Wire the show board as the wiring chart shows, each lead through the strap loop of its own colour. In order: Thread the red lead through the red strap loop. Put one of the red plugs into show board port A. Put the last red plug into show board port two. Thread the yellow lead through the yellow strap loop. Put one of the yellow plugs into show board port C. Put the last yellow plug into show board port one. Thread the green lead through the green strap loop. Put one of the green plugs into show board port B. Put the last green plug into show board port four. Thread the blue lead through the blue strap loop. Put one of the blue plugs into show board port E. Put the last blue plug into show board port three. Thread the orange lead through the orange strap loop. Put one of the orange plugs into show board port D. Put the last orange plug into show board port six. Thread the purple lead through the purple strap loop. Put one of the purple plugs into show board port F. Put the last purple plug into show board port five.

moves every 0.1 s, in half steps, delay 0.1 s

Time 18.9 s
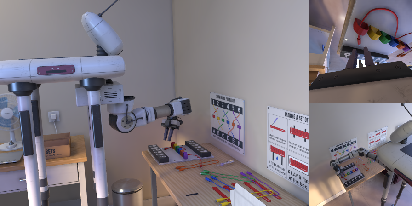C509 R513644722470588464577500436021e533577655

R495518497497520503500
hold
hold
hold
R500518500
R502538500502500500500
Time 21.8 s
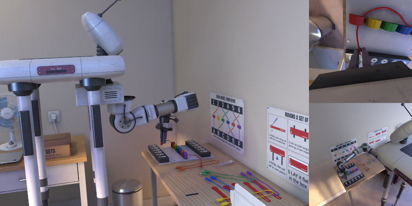C509 R506644720495600495560499420011e540566640

R463454509549518426500e460448545
R465476509545518425500e452494580
R469496508542518430500e437512602
R472512505535518435500
R478520501528514446500e415516604
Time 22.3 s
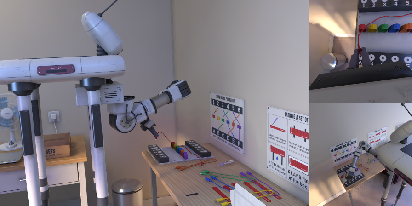C509 R498634722556578529547499412011e530554652

R484520500520512458500e420520586
R490514500514508472500e446516555
hold
R500502500501502496500
hold
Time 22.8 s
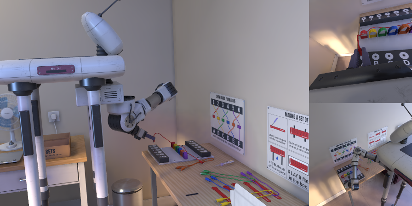C509 R494638722579550534539500408011e515558670

hold
hold
hold
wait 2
R500512500501500498500
R500522500
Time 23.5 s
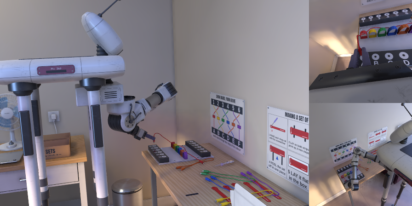C509 R494638722580550534539500408011e515558670

R500528500501500496500
R500526500
R500524500
R500524500
R500528500
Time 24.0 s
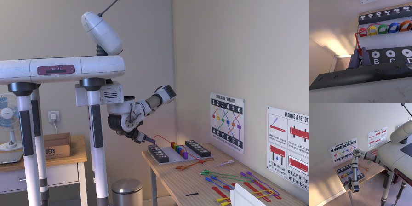C509 R494643722581547534539500408011e513563673

R500530500
R500524502
hold
hold
R502516501
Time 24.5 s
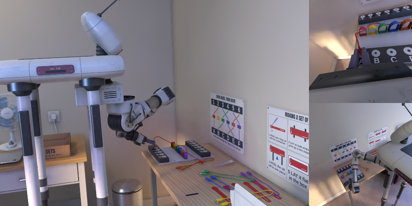C509 R494645722583545534538500408011e512565674

R502510501
R502504501
R500500502
R500498502
hold
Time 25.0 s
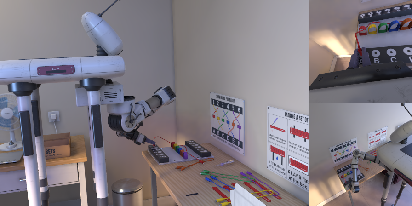C509 R494645722581548534539500408011e513564673

hold
R500498500500498500511
hold
hold
R500500500
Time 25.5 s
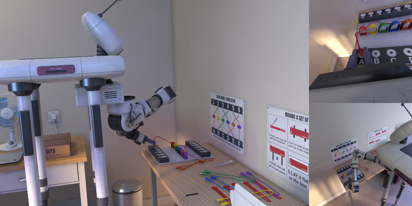C509 R494645722581548534539499408022e514563673

R491496496
R474486488
R461470483500500506500
R461452483494500516500
R476440487488500526500e530450462
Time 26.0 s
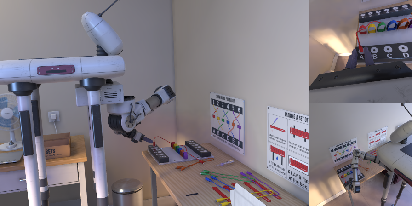C509 R488641720579550534540500408022e513562673

R498434490483496537500
R526446487478486543500
R555468480476472545500e615486358
R577490470475462541500e622522335
R590506463474454537500
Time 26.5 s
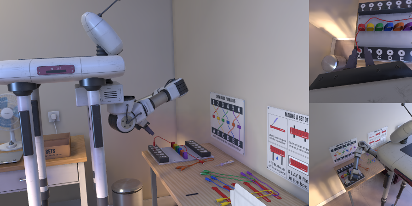C509 R493629716553579531551499414022e528552653

R592514454473450533500
R591516444470450530500
R591518434466448529500
R593518427463446526500
R593520419458444523500
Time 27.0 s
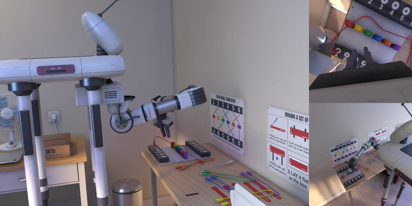C509 R516632702516596522582500443022e546558613

R592520413455444519500e506522443
R589520412452442516500
R589520410451442512500
R589520410452442506500
R587522410452444500500e495476514
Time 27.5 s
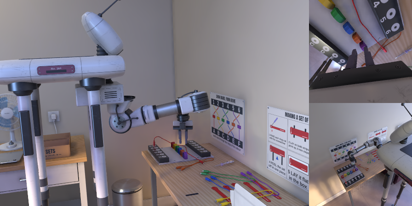C509 R538637680498599487599501488022e548563599

R584528417453448495500
R577536427456450490500
R560542444465458490500
R542538463475470492500
R524526482486484493500
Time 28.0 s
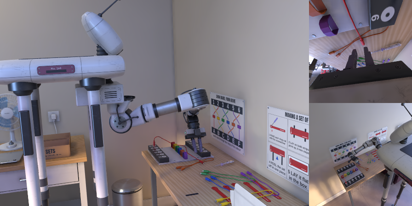C509 R556645662513589455596501529022e547560603

R511512493493492496500
R502504500
hold
hold
R502514493504498501500
R504526484507496502500
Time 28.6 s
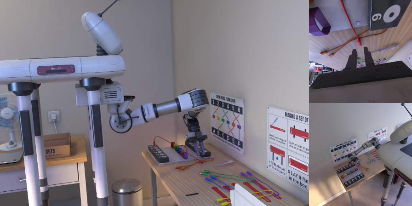C509 R558648660517586452594500534022e548561605

R506536482507496502500
R505536488
R501532498
R499524504
R497514511
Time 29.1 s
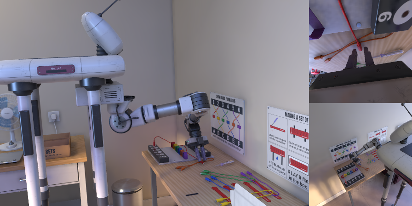C509 R559655657517588456593500536022e548565602

R494508516
hold
hold
hold
hold
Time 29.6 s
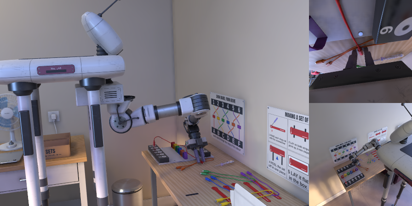C509 R558657660517588456593500536022e549567604

R500500500502500500490
R500500500502500500490
R500500500500500500490
hold
R500502500500500500494
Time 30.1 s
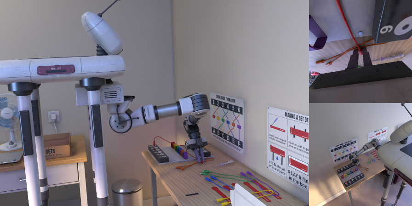C509 R558657660517588456593499536012e549566604

R500500500500500500494
R500498500500500502494
R500478500505504503500
R499454504509510504500
R498430525516516504500
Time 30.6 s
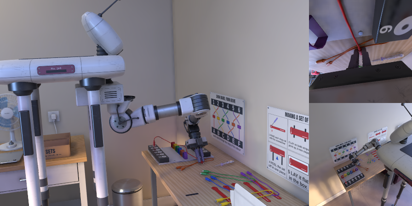C509 R558656660516589457594500535011e548566603

R494418551520522505500
R492420582524526506500
R489428604526528506500
R487436614528528505500
R488436616528526503500
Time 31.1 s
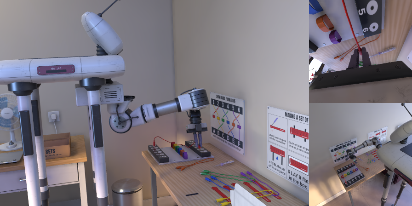C509 R557638675505596472599500516011e547560604

R488434616530526503500
R488436616529528501500
R490440618534536498500
R492446615538544495500
R497462602547556488500
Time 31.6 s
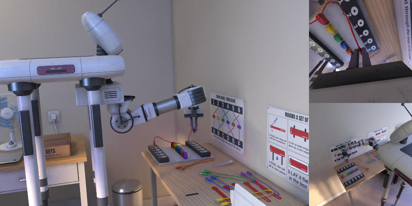C509 R554622704500600496600500491011e546558617

R503480586551566483500
R506498566552574477500
R509510553548574471500e495478495
R510526539546572462500e499504511
R511536528545566456500e501524529
